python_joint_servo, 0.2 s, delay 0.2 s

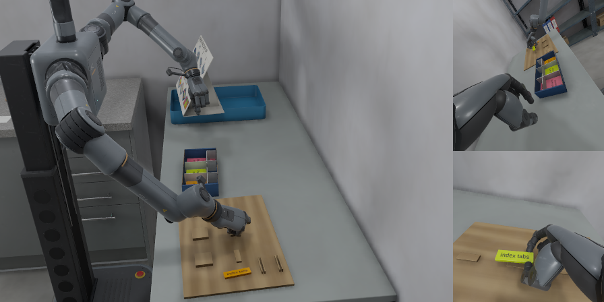R joints 41 85 -90 89 20 9 107, 545 -400 43, 2 48 -88, 98 -17 -7, 7, tips 17 29 107, 25 61 108, 6 44 68, -13 40 60. L joints 86 96 -106 126 126 -27 -51, 464 231 171, 4 -8 -100, -38 92 -8, 10, tips 17 -28 124, 25 -65 125, 6 -44 75, -13 -40 67. Torso joints 770. Base. Camera 454 -1511 909, 6 88 -47, 100 -9 -3
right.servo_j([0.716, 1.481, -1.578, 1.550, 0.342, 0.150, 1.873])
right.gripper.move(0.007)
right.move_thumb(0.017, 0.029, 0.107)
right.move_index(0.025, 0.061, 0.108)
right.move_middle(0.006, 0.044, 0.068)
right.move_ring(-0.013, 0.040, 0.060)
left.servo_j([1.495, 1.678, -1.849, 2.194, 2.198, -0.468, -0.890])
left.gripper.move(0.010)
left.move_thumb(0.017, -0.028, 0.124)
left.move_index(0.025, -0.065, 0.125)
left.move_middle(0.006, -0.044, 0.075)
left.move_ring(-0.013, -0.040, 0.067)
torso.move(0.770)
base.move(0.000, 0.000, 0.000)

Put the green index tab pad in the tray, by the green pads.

right.servo_j([1.031, 1.607, -1.783, 1.957, 0.304, -0.287, 1.908])
right.gripper.move(0.000)
right.move_thumb(0.018, 0.033, 0.106)
right.move_index(0.024, 0.055, 0.106)
right.move_middle(0.006, 0.044, 0.064)
right.move_ring(-0.013, 0.041, 0.057)
left.servo_j([1.495, 1.677, -1.849, 2.193, 2.198, -0.469, -0.890])
left.move_index(0.025, -0.064, 0.125)
left.move_middle(0.006, -0.044, 0.076)
left.move_ring(-0.013, -0.041, 0.067)
